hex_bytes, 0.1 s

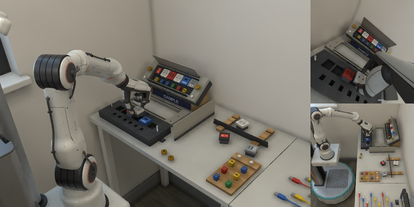R -149 836 1346, 0 100 0, 72 0 69, 22, tips 20 37 176, 21 97 178, 9 64 89, -14 61 80, -31 60 72. Base. Camera 929, -4 52 85, 100 8 0

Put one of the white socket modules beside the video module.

8087EE85577A76A800F22800800800800800800800800800800800800800800800800800800
